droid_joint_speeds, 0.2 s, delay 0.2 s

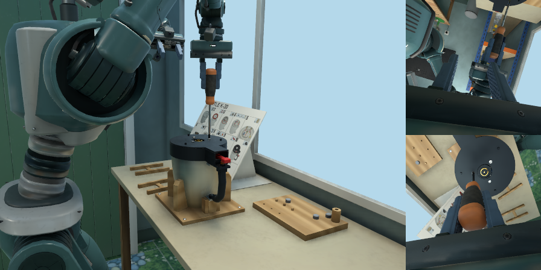R joints 145 3 -126 92 -31 71 167, 394 17 1145, 0 1 -100, -95 31 0, 29. L joints 140 72 -123 107 -14 78 115, 351 201 1230, -18 -87 -46, 98 -16 -9, 46. Torso joints 411. Base. Camera -63 -829 1207, 45 87 -21, 89 -46 1

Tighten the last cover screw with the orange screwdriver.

[0.03, 0.01, 0.02, -0.02, 0.02, 0.05, -0.01, 1.00, 0.01, 0.01, 0.00, 0.01, 0.00, 0.00, 0.01, 0.58, 0.000, 0.000, 0.000, 0.00]
